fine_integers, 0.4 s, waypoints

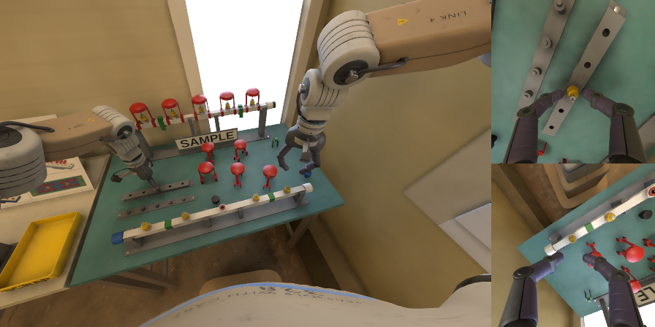R 380 -200 212, -1 1 -100, 44 90 0, 30, tips 0 -23 146, 0 23 146. L 505 290 36, -1 0 -100, 80 61 -1, 29, tips 0 23 146, 0 -23 147. Base. Camera 98 -11 586, 65 -10 -75, -15 -99 0
37970,-19992,21193,-7007,-30555,-60,2955,0,-2339,14630,0,2276,14615,50545,29025,3555,-13912,-28103,107,2903,0,2313,14554,0,-2250,14659,0,0,0

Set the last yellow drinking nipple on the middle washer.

37960,-19966,21206,-7008,-30555,-69,2963,0,-2336,14635,0,2289,14609,50556,29024,3211,-13926,-28112,82,2893,0,2365,14557,0,-2297,14654,0,-1,-1
